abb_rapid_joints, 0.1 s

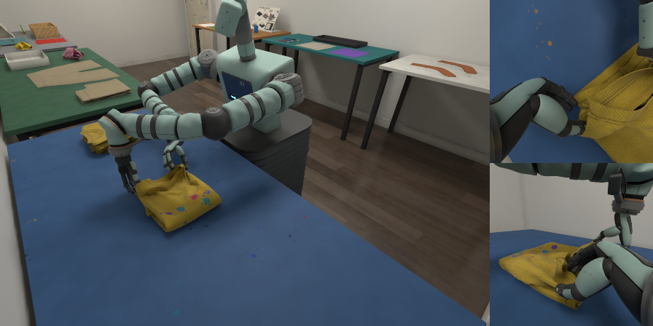R joints 78 40 -80 115 11 -46 139, 481 109 44, 1 78 -63, 93 23 29, 29, tips 13 19 104, 17 60 105, 4 60 105. L joints 97 26 -70 54 108 -111 2, 638 110 42, 1 73 -68, -20 67 71, 28, tips 13 -19 105, 18 -60 105, 4 -60 105. Torso joints 150. Base. Camera 785 815 582, -53 -63 -57, -77 64 0
T_ROB_R: MoveAbsJ [78.1,40.4,-79.8,115.1,10.8,-46.0,139.4], vmax, fine, tool0;
T_ROB_R: g_MoveTo 28.5;
T_ROB_R: Set_thumb [12.6,18.8,104.1];
T_ROB_R: Set_index [17.4,59.7,105.1];
T_ROB_R: Set_middle [3.5,60.2,105.1];
T_ROB_L: MoveAbsJ [97.2,26.5,-70.2,54.5,108.4,-111.3,2.3], vmax, fine, tool0;
T_ROB_L: g_MoveTo 28.2;
T_ROB_L: Set_thumb [12.6,-18.8,104.6];
T_ROB_L: Set_index [17.6,-59.7,105.4];
T_ROB_L: Set_middle [3.6,-59.6,105.0];
Set_torso [150.4];
Set_base [0.0,0.0,0.0];

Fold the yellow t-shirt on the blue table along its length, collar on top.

T_ROB_R: MoveAbsJ [81.1,41.5,-81.0,116.6,15.3,-48.1,138.3], vmax, fine, tool0;
T_ROB_R: g_MoveTo 28.8;
T_ROB_R: Set_thumb [12.6,19.0,104.1];
T_ROB_R: Set_index [17.4,59.5,105.1];
T_ROB_R: Set_middle [3.4,60.6,105.4];
T_ROB_L: MoveAbsJ [97.4,27.0,-69.0,54.6,109.4,-110.8,1.7], vmax, fine, tool0;
T_ROB_L: g_MoveTo 28.6;
T_ROB_L: Set_thumb [12.6,-18.3,104.5];
T_ROB_L: Set_index [17.4,-59.9,105.4];
T_ROB_L: Set_middle [3.4,-60.0,105.4];
Set_base [0.1,0.0,0.0];
